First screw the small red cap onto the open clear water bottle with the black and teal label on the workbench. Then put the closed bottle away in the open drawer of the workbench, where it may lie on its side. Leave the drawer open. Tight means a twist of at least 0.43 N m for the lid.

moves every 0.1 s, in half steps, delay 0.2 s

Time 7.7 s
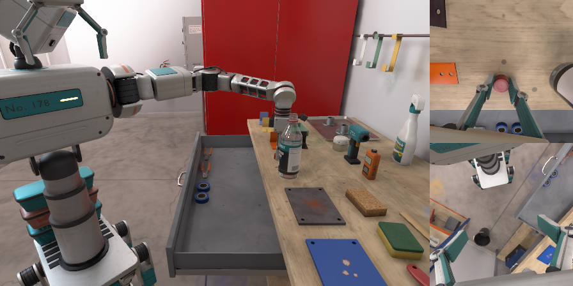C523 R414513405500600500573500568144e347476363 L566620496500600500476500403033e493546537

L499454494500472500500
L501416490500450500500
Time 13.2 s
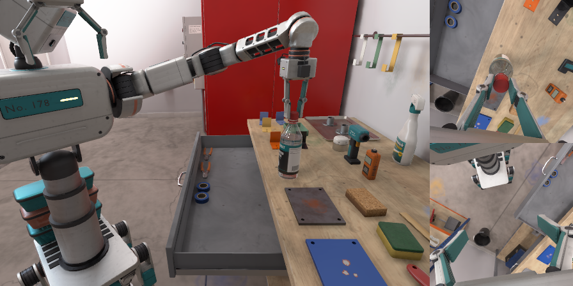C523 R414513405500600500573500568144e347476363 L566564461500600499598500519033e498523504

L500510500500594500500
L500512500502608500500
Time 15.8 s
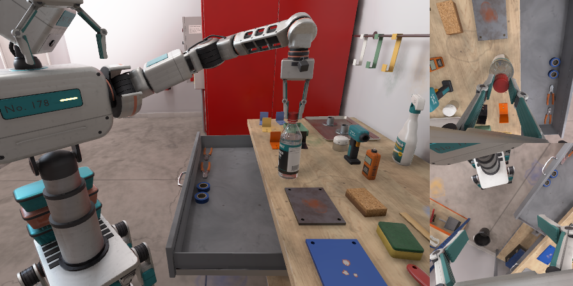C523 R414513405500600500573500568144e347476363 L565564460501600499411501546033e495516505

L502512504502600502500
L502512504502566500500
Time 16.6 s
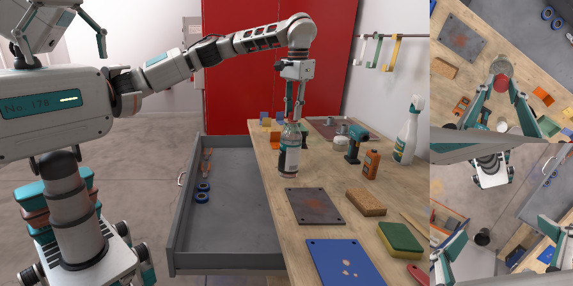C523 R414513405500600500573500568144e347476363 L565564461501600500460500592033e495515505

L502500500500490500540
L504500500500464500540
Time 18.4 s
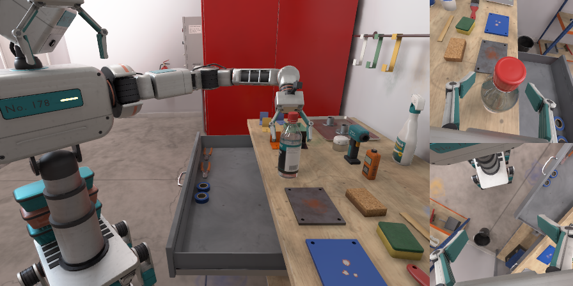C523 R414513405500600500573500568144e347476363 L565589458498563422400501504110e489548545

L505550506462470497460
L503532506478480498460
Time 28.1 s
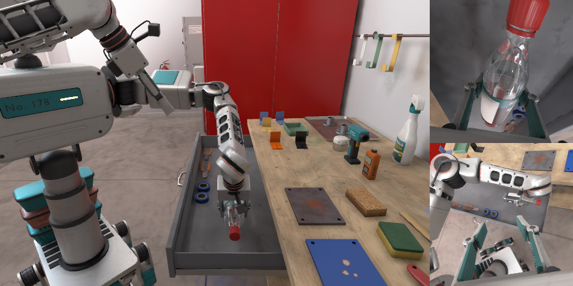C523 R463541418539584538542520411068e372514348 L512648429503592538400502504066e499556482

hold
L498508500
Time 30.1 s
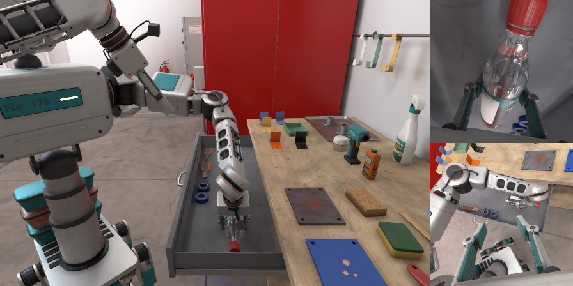C523 R463541418539584538542520411068e372515348 L512658429504592538400502504066e498561480

hold
L500498500
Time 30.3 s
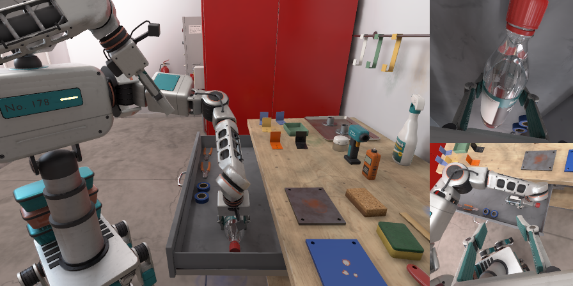C523 R463541418539584538542520411068e372514348 L512658429504592538400502504066e498561480

L500504500498500500534
hold
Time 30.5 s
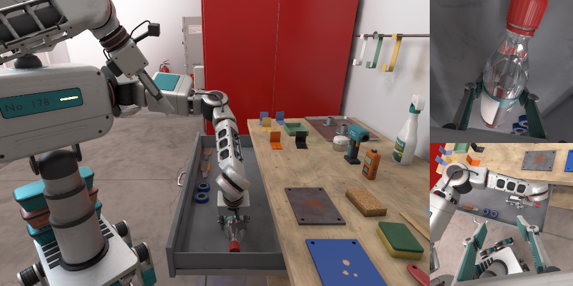C523 R463541418539584538542520411068e372514348 L512658429504592538400502504066e498561480

hold
hold
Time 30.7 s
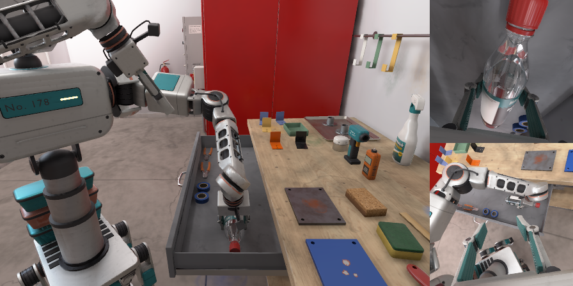C523 R463541419539584538542520411068e372514348 L512658429504593538400502504066e498562480

hold
hold
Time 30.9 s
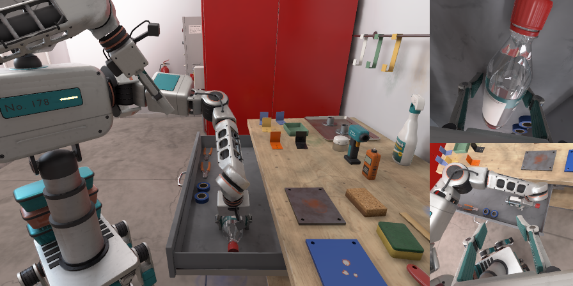C523 R463541418539584538542520411068e372514348 L512658429504593538400502504101e498562480

L500498502
L500478502
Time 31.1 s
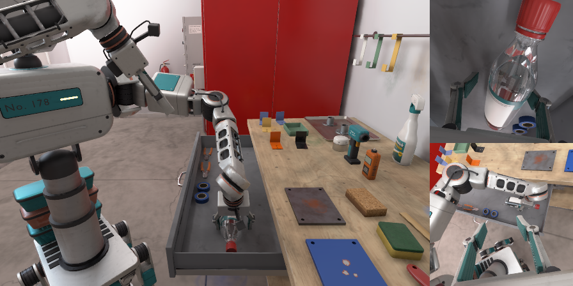C523 R463541419539584538542520411068e372514348 L512658429504593537400502504100e498562480

L500450500
L500412500
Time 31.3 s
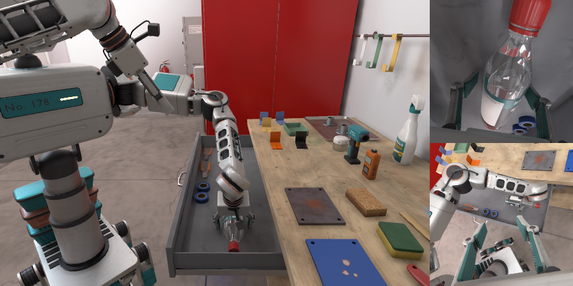C523 R463541418539584538542520411068e372514348 L512658429504593537400502504100e498561480

L500382500
L500362500
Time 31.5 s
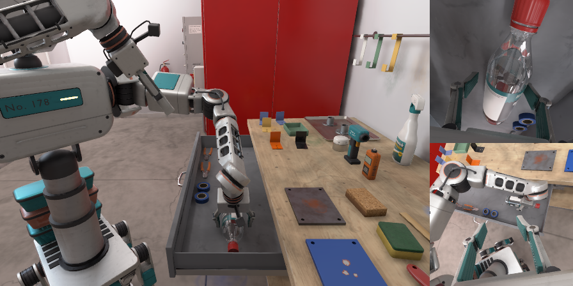C523 R463541419539584538542520411068e372514348 L512652429504593537400503504100e499558482

L500354500
L498358500
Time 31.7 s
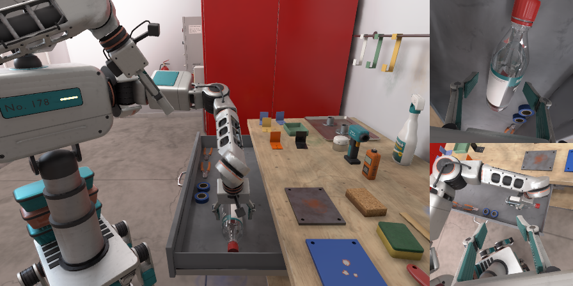C523 R463541419539584538542520411068e372514348 L512641429504593537400503504100e500552484

L498370500
L500396500
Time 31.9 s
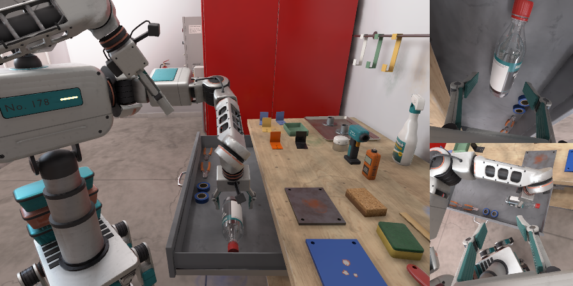C523 R463541419539584538542520411068e372514348 L512630429504593537400503504100e500545486

L500424500
L500454500
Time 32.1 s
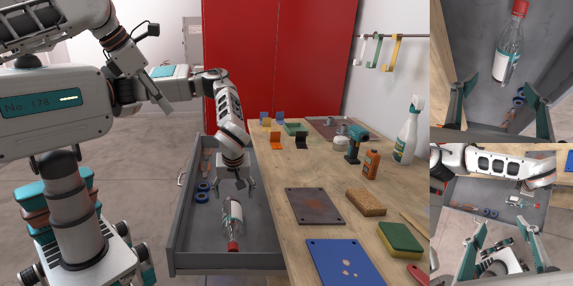C523 R463541419539584538542520411068e372514348 L512620429504593537400503504100e500539487

hold
hold
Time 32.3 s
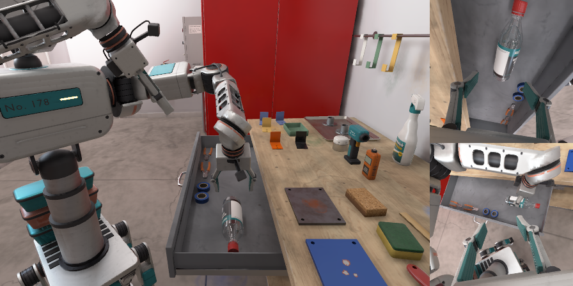C523 R463541419539584538542520411068e372514348 L512616429504593537400503504100e500536487

hold
hold
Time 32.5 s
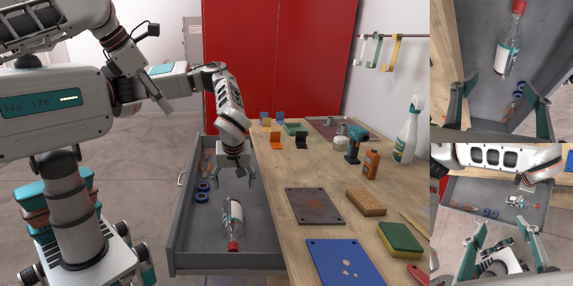C523 R463541419539584538542520411068e372514348 L512615429504593537400502504100e500536487

hold
hold
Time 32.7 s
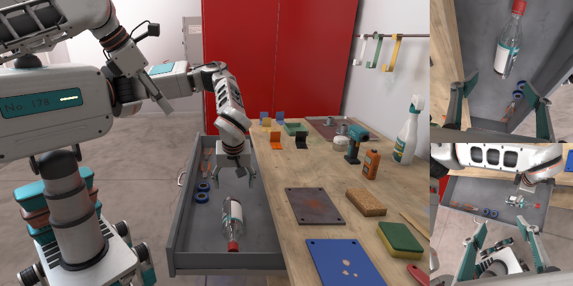C523 R463541419539584538542520411068e372514348 L512615429504593537400502504100e500536487

hold
hold
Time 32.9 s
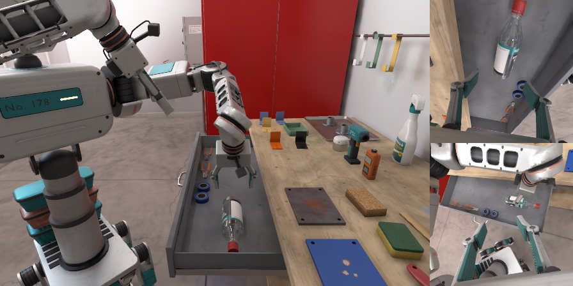C523 R463541419539584538542520411068e372514348 L512615429504593537400502504100e500536487

hold
hold
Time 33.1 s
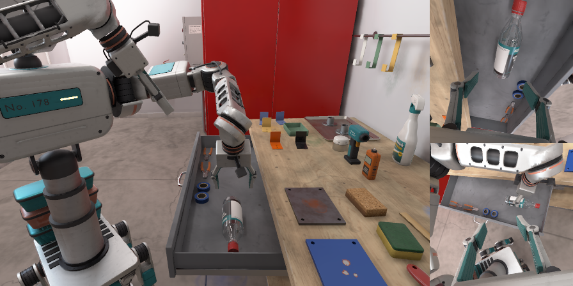C523 R463541419539584538542520411068e372514348 L512615429504593537400502504100e500536487

hold
hold
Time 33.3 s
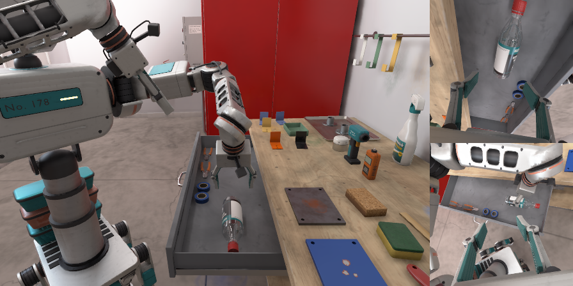C523 R463541419539584538542520411068e372514348 L512615429504593537400502504100e500536487

hold
hold
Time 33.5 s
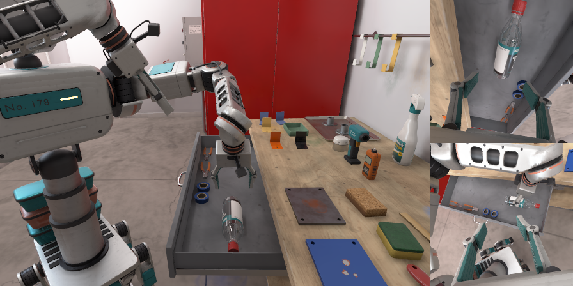C523 R463541419539584538542520411068e372514348 L512615429504593537400502504100e500536487

done
